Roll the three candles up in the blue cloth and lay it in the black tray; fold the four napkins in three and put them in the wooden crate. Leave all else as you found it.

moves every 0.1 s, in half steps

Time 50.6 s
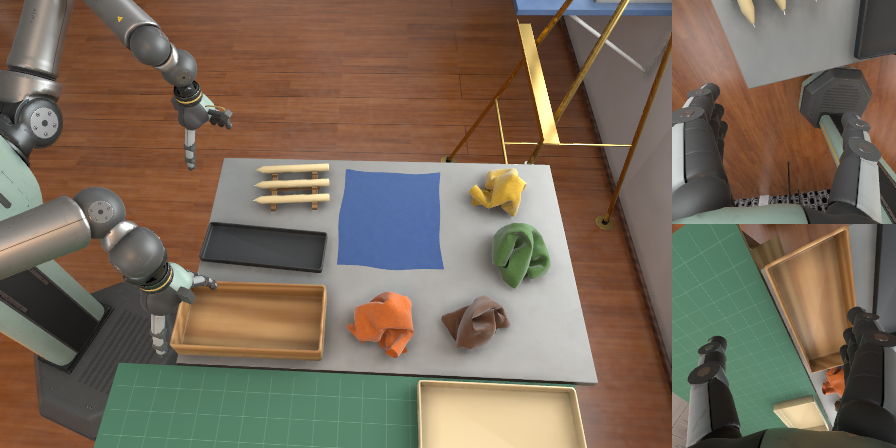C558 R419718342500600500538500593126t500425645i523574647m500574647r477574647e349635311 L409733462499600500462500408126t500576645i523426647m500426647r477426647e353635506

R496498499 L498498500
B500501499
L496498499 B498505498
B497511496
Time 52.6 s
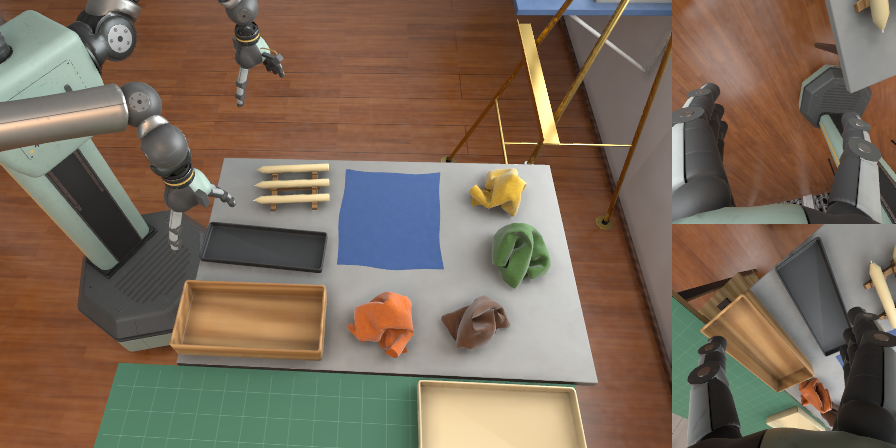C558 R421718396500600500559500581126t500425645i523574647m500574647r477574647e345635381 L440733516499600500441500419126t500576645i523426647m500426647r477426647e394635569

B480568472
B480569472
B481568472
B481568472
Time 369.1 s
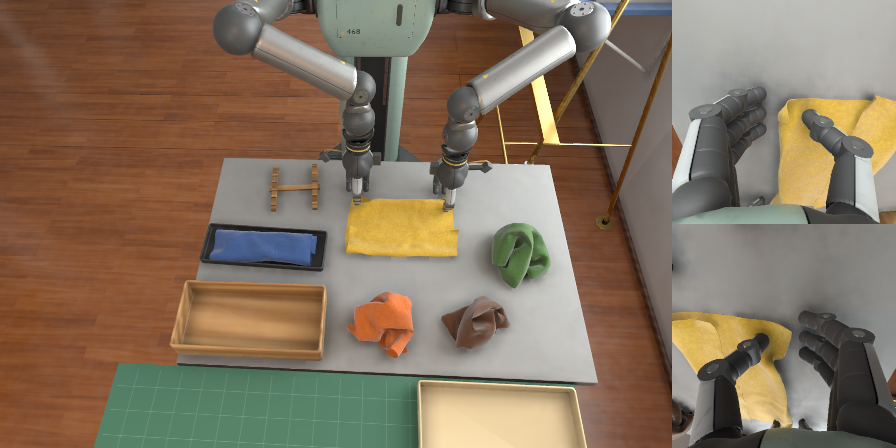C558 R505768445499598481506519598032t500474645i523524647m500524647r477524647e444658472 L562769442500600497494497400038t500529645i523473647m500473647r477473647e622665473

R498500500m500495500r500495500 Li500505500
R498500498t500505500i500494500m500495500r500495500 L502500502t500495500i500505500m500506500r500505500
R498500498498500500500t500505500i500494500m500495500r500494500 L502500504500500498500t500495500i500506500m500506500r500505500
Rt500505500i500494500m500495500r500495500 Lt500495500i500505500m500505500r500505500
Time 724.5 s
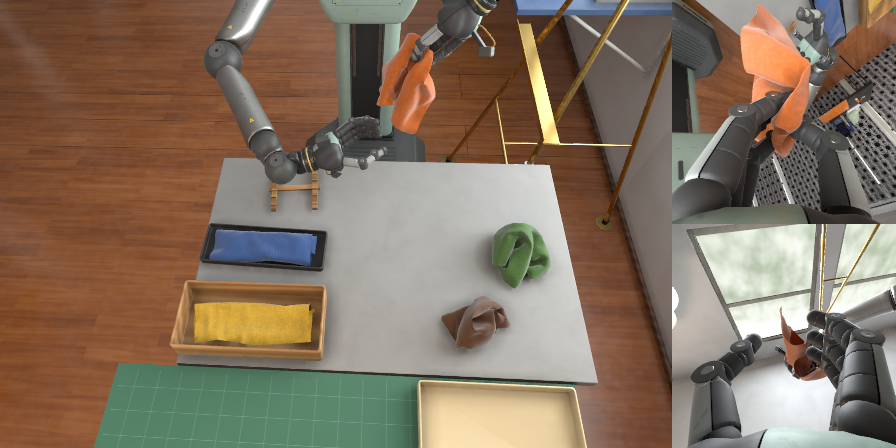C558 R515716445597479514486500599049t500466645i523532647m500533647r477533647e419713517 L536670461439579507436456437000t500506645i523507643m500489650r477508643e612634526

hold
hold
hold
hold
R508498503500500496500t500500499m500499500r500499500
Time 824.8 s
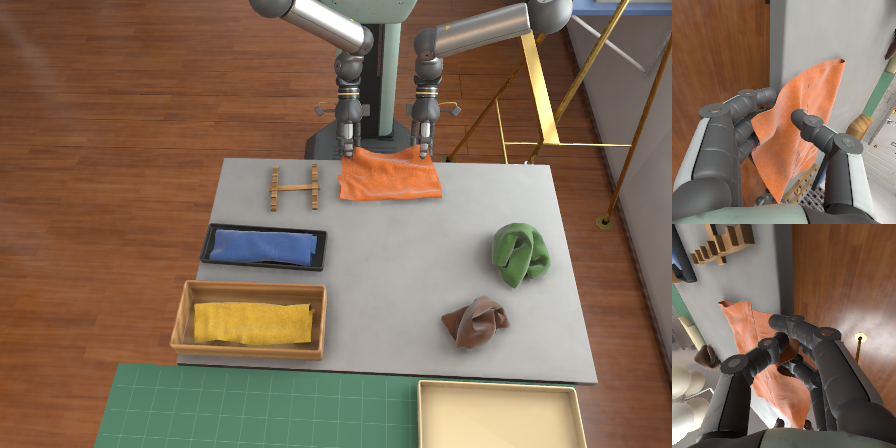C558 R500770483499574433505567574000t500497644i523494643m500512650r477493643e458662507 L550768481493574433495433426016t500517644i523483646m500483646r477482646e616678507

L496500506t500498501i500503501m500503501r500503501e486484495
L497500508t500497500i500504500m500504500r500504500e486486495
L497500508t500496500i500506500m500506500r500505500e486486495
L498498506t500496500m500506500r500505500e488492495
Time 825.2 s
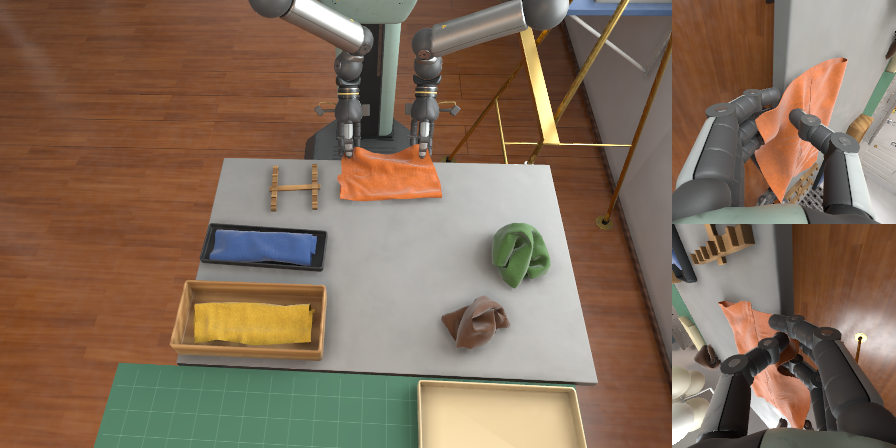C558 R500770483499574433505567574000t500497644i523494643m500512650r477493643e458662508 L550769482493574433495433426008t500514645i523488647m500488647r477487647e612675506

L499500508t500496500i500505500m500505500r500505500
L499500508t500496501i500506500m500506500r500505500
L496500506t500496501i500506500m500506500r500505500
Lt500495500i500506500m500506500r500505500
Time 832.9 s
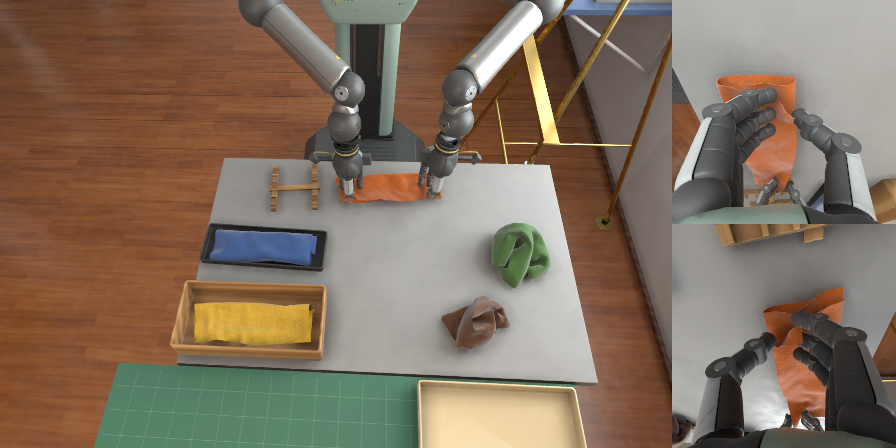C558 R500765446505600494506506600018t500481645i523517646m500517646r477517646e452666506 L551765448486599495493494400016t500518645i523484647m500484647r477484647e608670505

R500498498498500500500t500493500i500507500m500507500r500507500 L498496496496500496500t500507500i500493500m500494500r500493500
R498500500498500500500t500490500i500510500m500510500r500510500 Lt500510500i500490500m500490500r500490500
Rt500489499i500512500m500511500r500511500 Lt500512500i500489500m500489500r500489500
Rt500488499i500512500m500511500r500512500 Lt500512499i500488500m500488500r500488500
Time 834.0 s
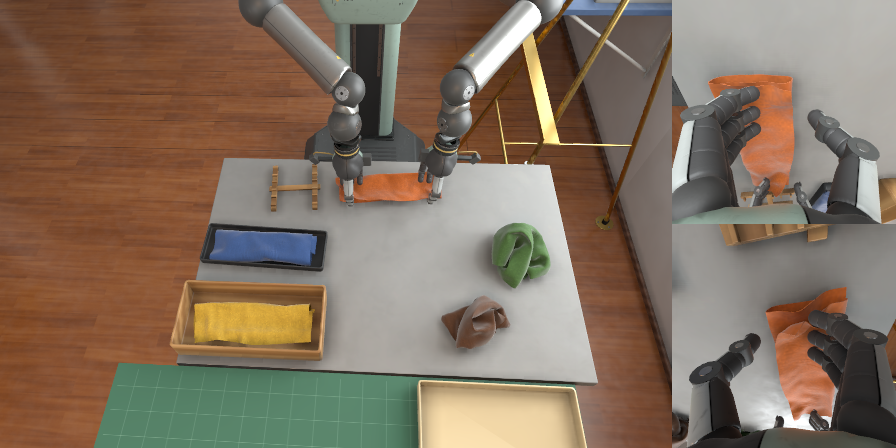C558 R500765446505600493506506600052t500464645i523534646m500534646r477534646e452666506 L551765447488599494493493400052t500536645i523466647m500466647r477466647e608670504

R500498502498500500500
R500498502496500500500e506496500 L498498500496498498500
R500498500494500502500 L496498500492498497500
R500498500490500503500 L494500500492500495500
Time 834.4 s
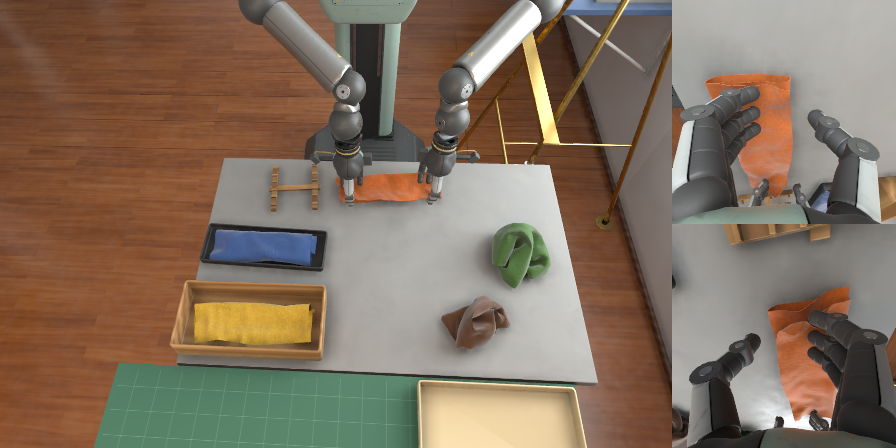C558 R500765445504599490506510599052t500464645i523534646m500534646r477534646e452665507 L551765447489599490494490401052t500536645i523466647m500466647r477466647e608669505

R500498500490500501500 L494500498490500495500
R500498500490500501500 L492500499490498495500
R500498500490500503500 L494500498490498495500
R502498500490500503500 L494500498490500495500
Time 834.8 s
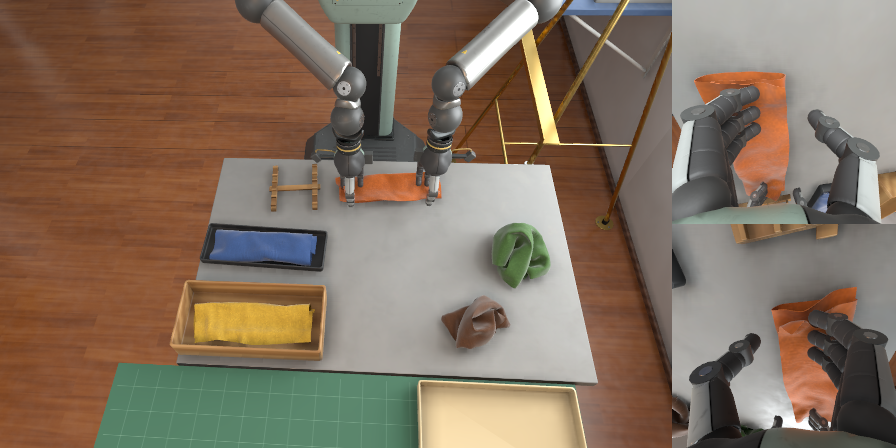C558 R501765445503598482506517598052t500464645i523534646m500534646r477534646e451664507 L550765445493598483495482402052t500536645i523466647m500466647r477466647e607669504

R502498500492500501500 L496500500492500497500
R500498502494500500500 L496498500496500496500
hold
L498498502
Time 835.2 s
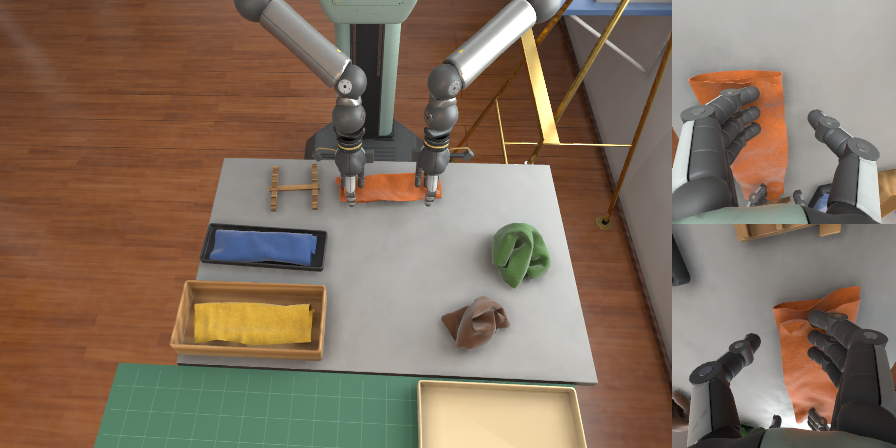C558 R501765444502598479506521598052t500464645i523534646m500534646r477534646e450664507 L549766445495598480494480402052t500536645i523466647m500466647r477466647e606669504

R498498500
hold
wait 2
R500500502 L500500502
R500502502 L500502502
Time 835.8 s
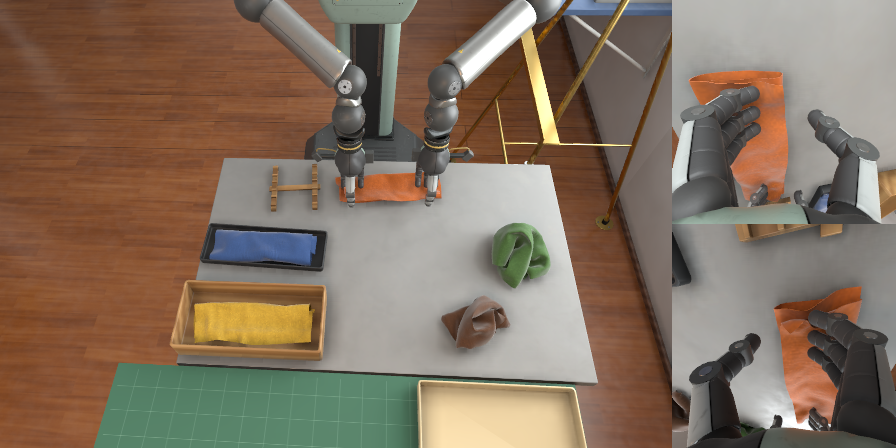C558 R501765444502598479506521598052t500464645i523534646m500534646r477534646e450664507 L549766445495598480494480402052t500536645i523466647m500466647r477466647e606669504

R498502502 L500502502
R498502502 L498502502
R498502504 L498502502
R500502502 L498502502
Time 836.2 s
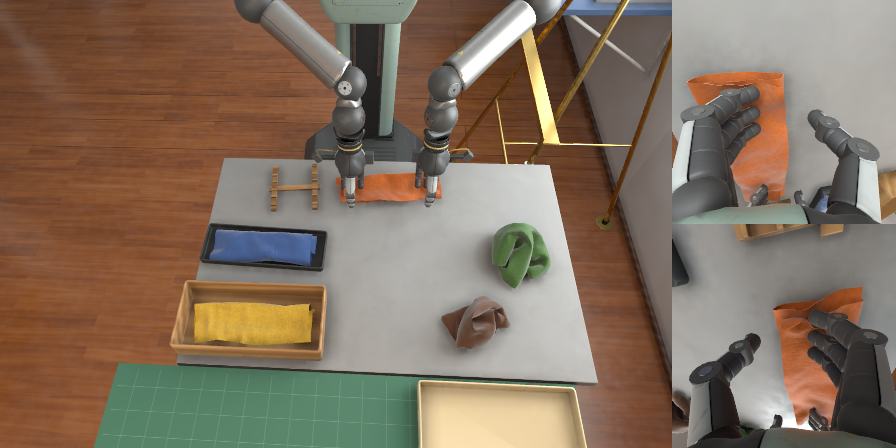C558 R501766444502598479506521598052t500464645i523534646m500534646r477534646e450664507 L549767445495598480494480402052t500536645i523466647m500466647r477466647e606669504

R500500502
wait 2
R498498502
hold
R498500502 L500500502
R498502502
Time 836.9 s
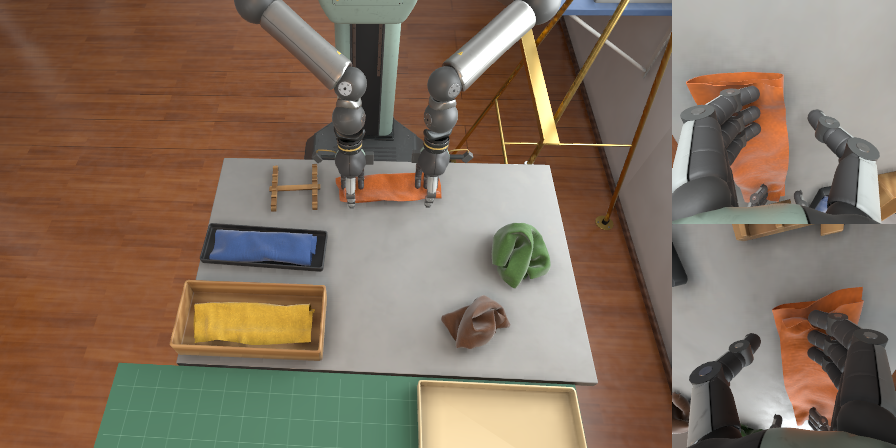C558 R501766444502598479506521598052t500464645i523534646m500534646r477534646e450664507 L549767445495598480494480402052t500536645i523466647m500466647r477466647e606670504

R500502502 L500502502
R500502502 L498502502
R500502502 L498504502
R498502502
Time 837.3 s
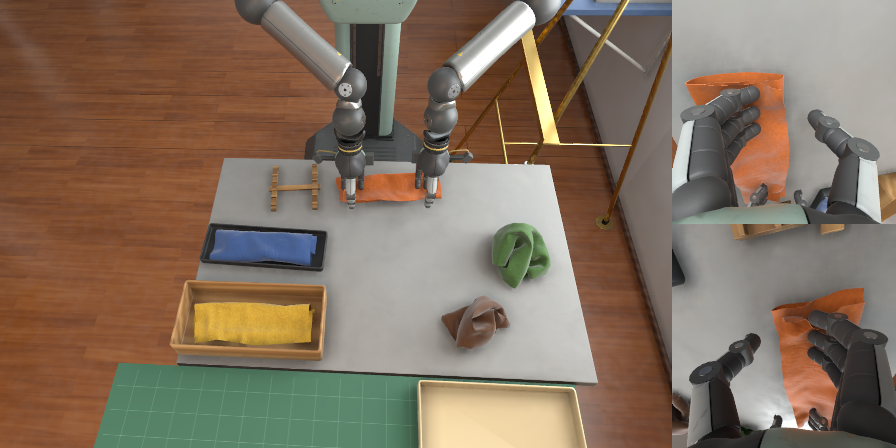C558 R501767444502598479506521598052t500464645i523534646m500534646r477534646e450665507 L549768445495598480494480402052t500536645i523466646m500466647r477466647e606670504

R498502504 L500502502
R500504506 L500502504i500498501
R501502508 L501502508
R499502510i500502501 L501502510m500499500
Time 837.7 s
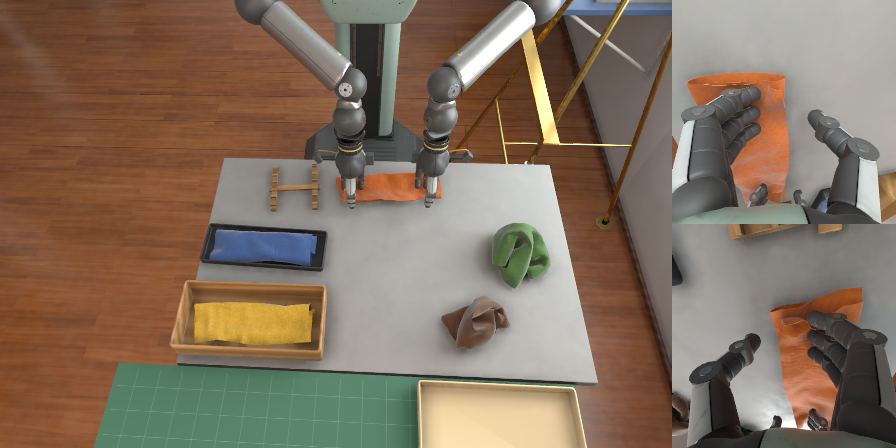C558 R501767445502598479506521598051t500464645i523533646m500533646r477534646e450665507 L550768446495598480494480402052t500536645i523468646m500466647r477466647e606670504

R499502514 L501502512
R499502518i500503501m500502500 L499502514i500496501
R499502520i500504501m500502501 L499502518i500495501
R499502520 L501502518
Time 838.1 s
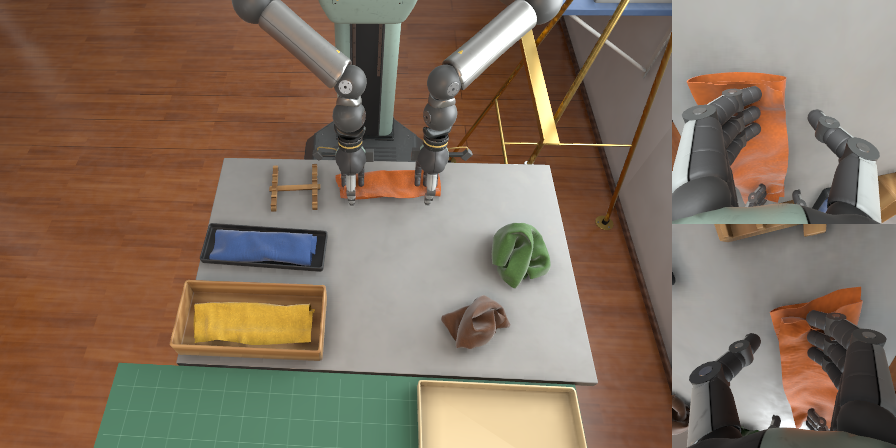C558 R501767448502598479506521598052t500464645i523532646m500534646r477534646e449664507 L550768448495598480494480402052t500536645i523468646m500466646r477466647e608670504

R502502524i500505501m500502501 L501502520i500494501m500498500
R502502526 L501502522
R500502526i500505501m500503500 L501502522i500493501
R500502526i500505501 L499502522
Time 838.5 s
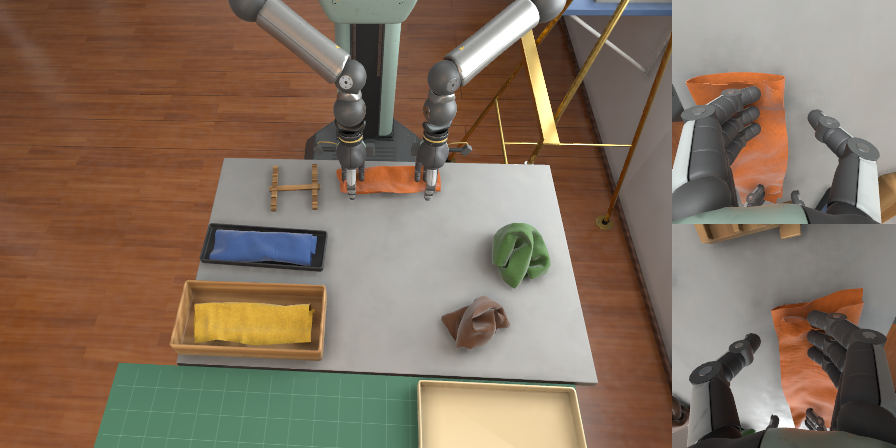C558 R502767452502598479506521598052t500464645i523533646m500534647r477534646e447664508 L550767452495598480494480402053t500536645i523467646m500465646r477466647e610669505

R500502528m500503500 L500504524
R500502528i500506501 L502502524i500494501
R500502526 L501502522
R500502524 L499504520i500494501m500500501
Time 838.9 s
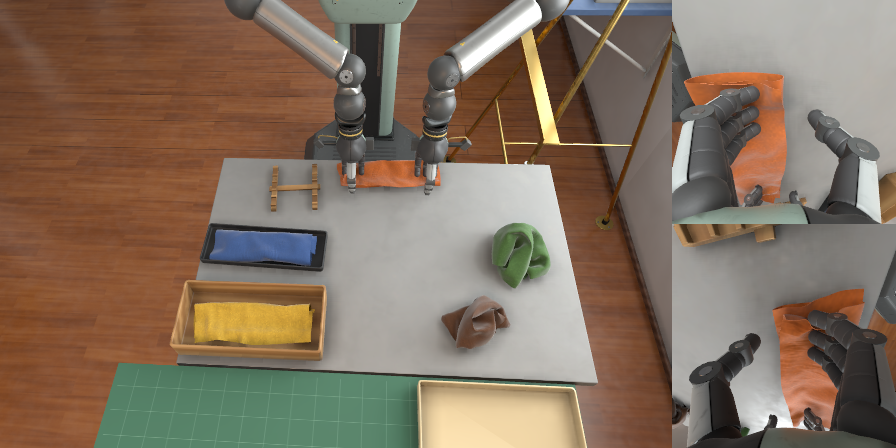C558 R502767458502598479506521598053t500464645i523534647m500535646r477534646e444663508 L550767456496598480494480402054t500536645i523466646m500465646r477466647e612669506

R500502524 L499502522i500494501m500501500
R500502524 L499502520
R501502522 L501502518i500494501
R501502518i500505501 L501502516
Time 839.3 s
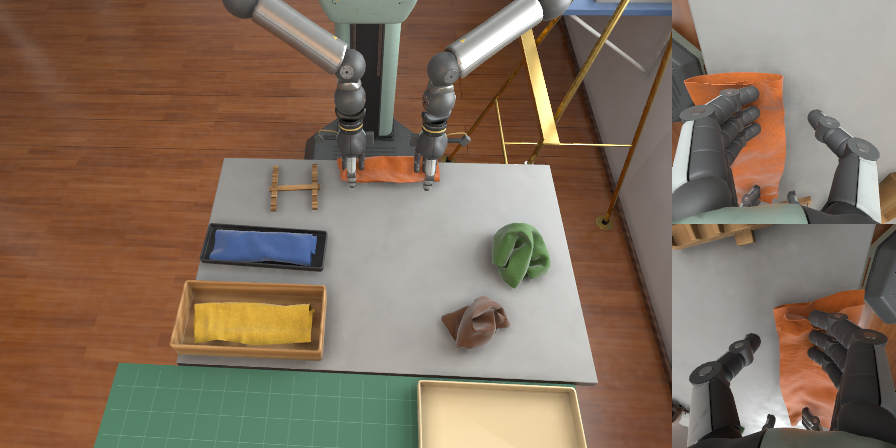C558 R502767462502598479506521598053t500464645i523534647m500535647r477534646e443662509 L550767459496598480494480402053t500536645i523465647m500466646r477466647e613669507

R501502516 L501504514
R499502514 L499502512
hold
R498502506m500500501 L500504506
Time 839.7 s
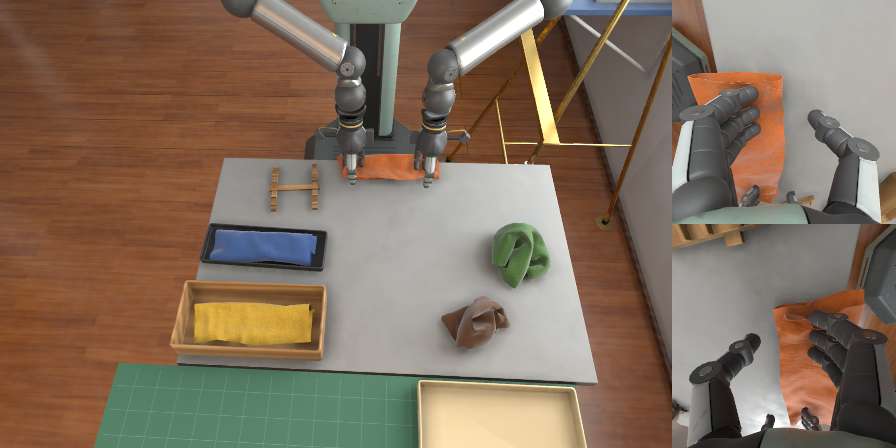C558 R502767464502598479506521598054t500464645i523535647m500536647r477534646e442662509 L550767461496598480494480402053t500536645i523465647m500466646r477466647e614669507

Rm500499500
hold
hold
R498494502498500500500 L498496506498500500500i500495501
R498486502496500500500 L499488510494500500500
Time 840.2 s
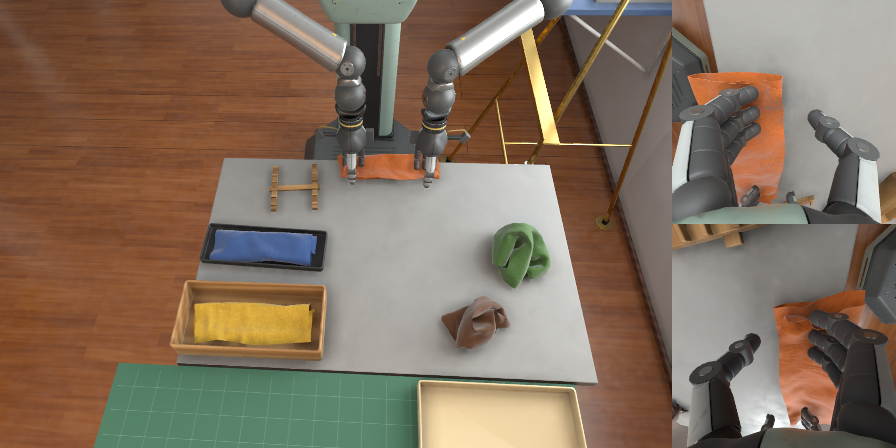C558 R502767464502598479506521598053t500464645i523537647m500535647r477534646e442662509 L550767462496598480494480402053t500536645i523464647m500466646r477466647e614669508

R498478504492500501500i500502500 L497476512492500503500
R496470506490502501500i500497499 L497468516490500503500i500501500
R497474520488500501500i500496499 L498474528486500501500i500504499
R500484534484500501500 L498484538484500501500
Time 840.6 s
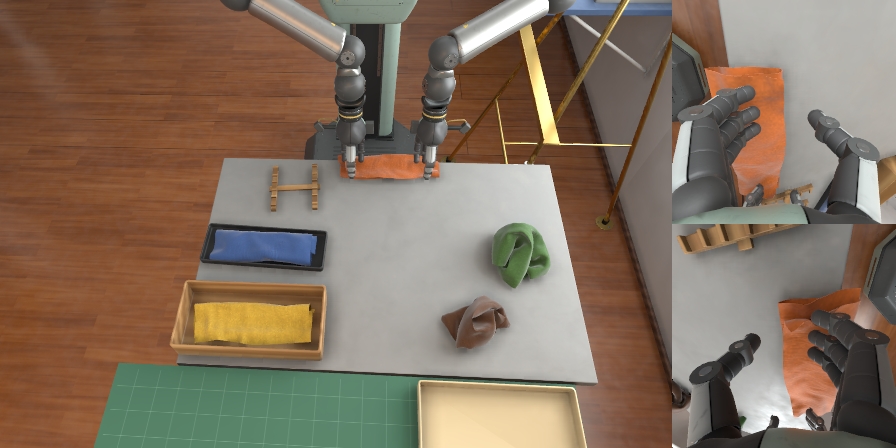C558 R502762466501596472506528596053t500464645i523536647m500535647r477534646e440658511 L550762465495596472494472404053t500536645i523462647m500466646r477466647e618667510

R503490542482500501500 L499490542482500501500i500503499
R503494546480500501500 L501494546482500501500
R501496548480500501500 L503496548482500501500
R501496548482500501500 L501494548482500501500
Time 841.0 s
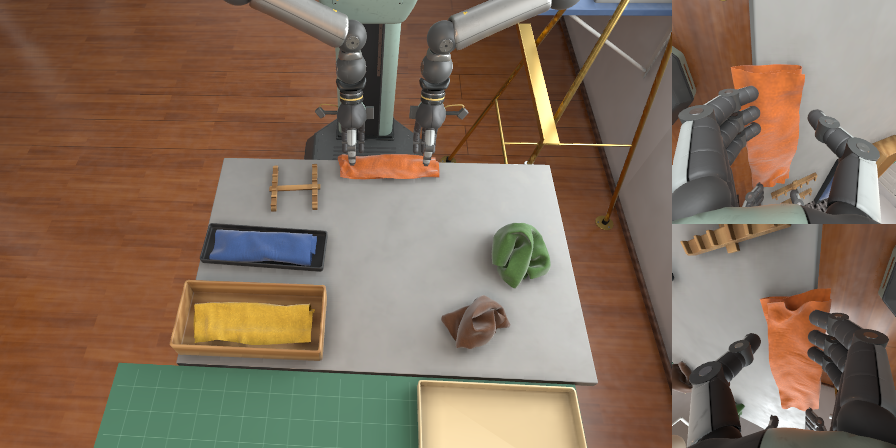C558 R503760475501591459506541591053t500464645i523535647m500535647r477534646e440656512 L551760474493591459495459409053t500536645i523465646m500466646r477466647e622667513

R501496546482500501500e524486500 L501496548482500501500e498494500
R501500544480500501500t500498500i500501500m500501500r500501500e536488498 L501502544480500499500t500501500i500499500m500499500r500498500
R500516536476500502500e554504491 L502516536476500500500
R500530526474500502500 L502530526474500500500t500502500m500498500r500498500
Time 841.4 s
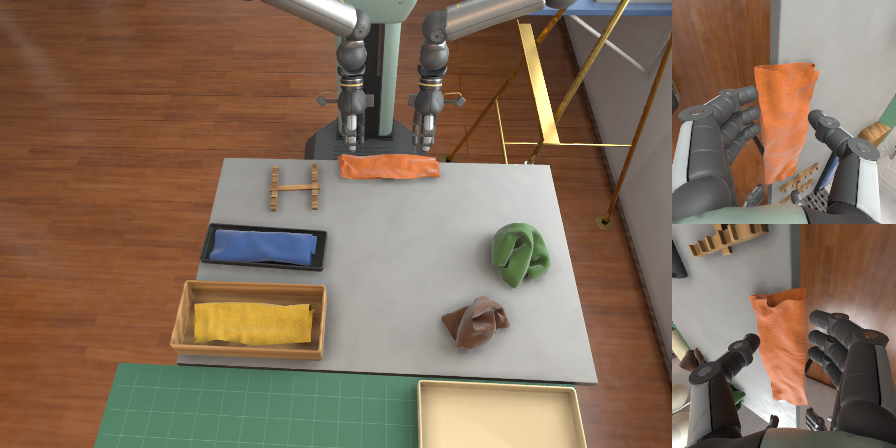C558 R503761484500584445505555583054t500463645i523535647m500535647r477535646e448654511 L551761483493584446495445416053t500536645i523464646m500465646r477465647e620667512

R499540516474500502500t500498500i500502500m500502500r500502500 L499538516474500502500t500502500i500499500m500498500r500498500
R501540508478500501500i500501500 L499540508476500502500
R500538502482500501500t500498500i500502500m500503500r500503500 L498538502482500501500t500502500i500498500m500498500r500498500
R500532494488500501500m500502500r500502500 L498532496488500501500
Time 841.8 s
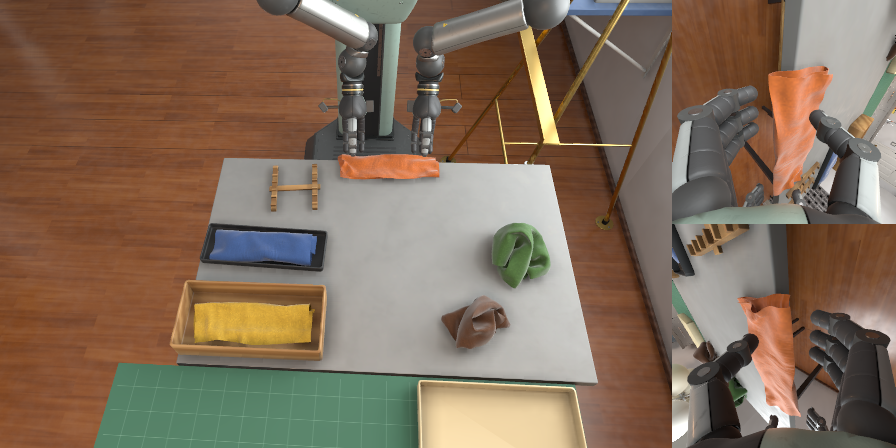C558 R503769485499573432505568573057t500462645i523537647m500537647r477537646e463662508 L551770484492573433496432427057t500538645i523464646m500464646r477463647e612675505

R500526494492500501500t500498500i500502500 L498526494492500499500t500502500i500498500m500498500r500498500
R498518496494500500500m500501500 L498518496494500498500
L498508498
R498502502
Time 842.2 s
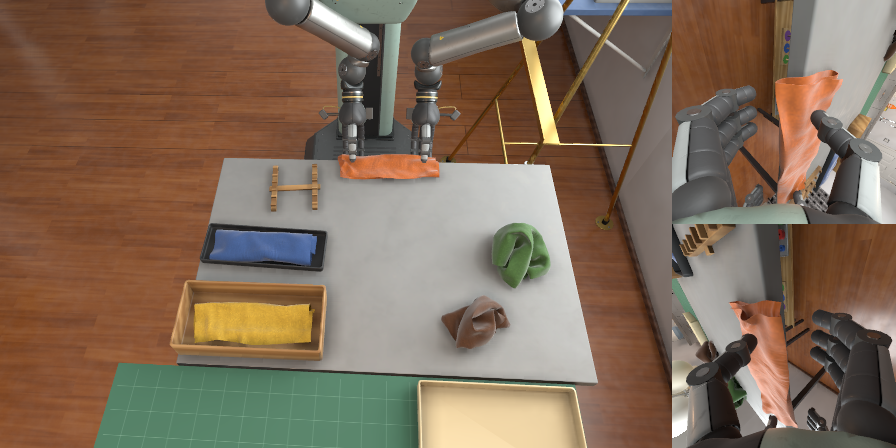C558 R503774484499570429504571570060t500461645i523538647m500538647r477538646e467666507 L551774483492570429496429430060t500539645i523462646m500462646r477462647e611680504

hold
hold
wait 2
L496498504
L494498504
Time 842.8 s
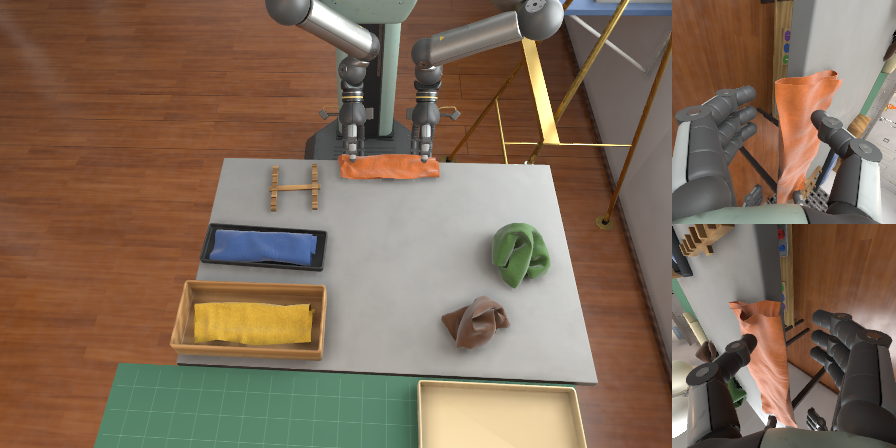C558 R503774484499571429504571570060t500460645i523538646m500538647r477538646e467666507 L551774483492570429496429430060t500540645i523462646m500462646r477462647e611680504

hold
hold
hold
R500498500 L498498500
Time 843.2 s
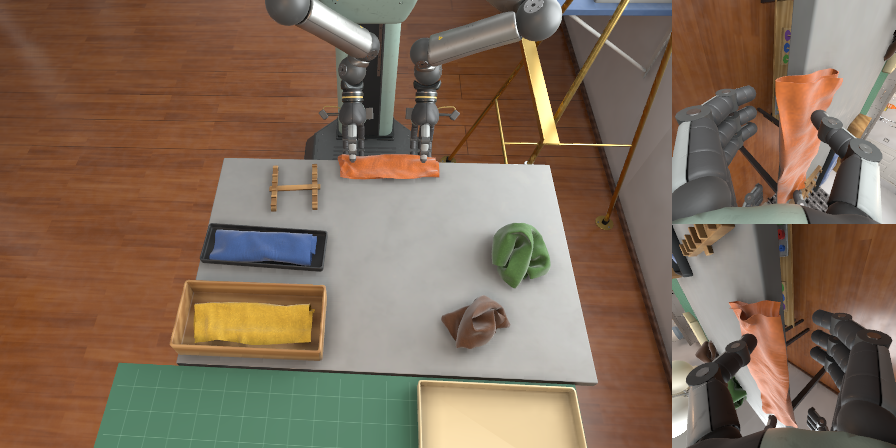C558 R503774484499571429505571570060t500460645i523538646m500538647r477538646e467666507 L551774483492571429496429430060t500540645i523462646m500462646r477462647e610680504

R500498496 L498498498
R498498494 L498496494
R497498492 L497496492500502500500t500501500m500499500
R497496490 L497498490
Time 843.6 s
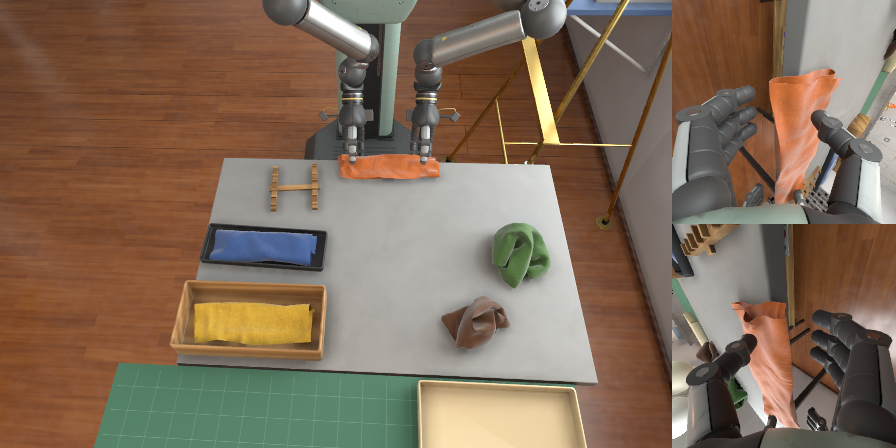C558 R503774482499570429505571570060t500460645i523538646m500538647r477538646e466666507 L551774481492571430496429430060t500540645i523462646m500462646r477462647e613680505

R497496490 L499498490
R497498490 L497498490
R497498488i500499500m500499500 L497498492t500501500i500499500r500499500
R499498488 L497498490
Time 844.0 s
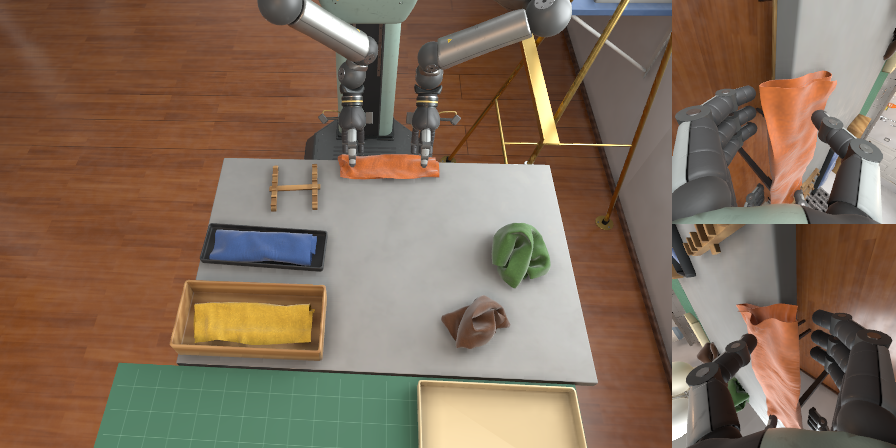C558 R503773479499570429504571570060t500460645i523538647m500538647r477538646e463666506 L551774478492571430496429430061t500540645i523462646m500461646r477461647e616680507

R499496490 L497498490
R497496490 L497498490
R497496492t500502500i500498500m500498500r500499500 L497496492t500498500i500502500m500502500r500502500
R498496496i500499500m500499500 L498494498t500497500i500501500m500501500r500501500
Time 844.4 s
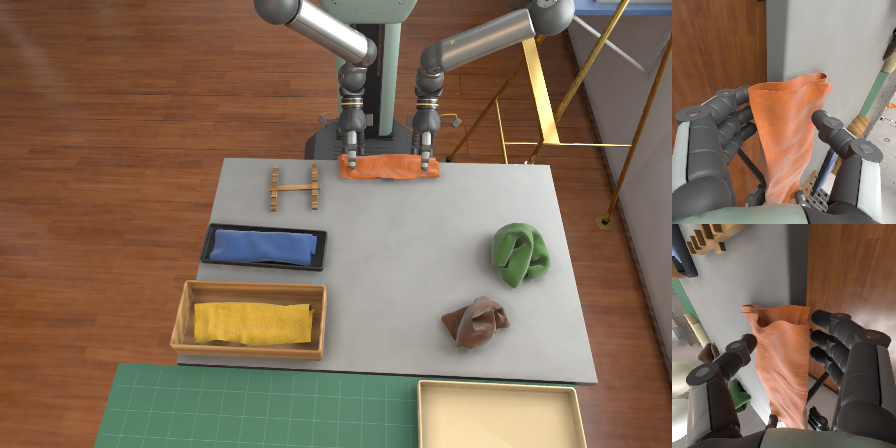C558 R503773476499570429504571570059t500461645i523537647m500537647r477537646e461665506 L551774476492570430496429430060t500540645i523462646m500462646r477462647e618680508

R500492500502500500500t500507499i500497500m500497500r500497500 L498492502502500500500t500493499i500504500m500504500r500504500
R498492504t500503500 L498490506t500498500i500503500m500503500r500503500
R498492506t500505500i500495500m500495500r500495500 L498488506t500496500i500505500m500505500r500505500
R498492506t500505500i500495500m500495500r500495500e504490504 L498490506t500496500i500505500m500505500r500505500
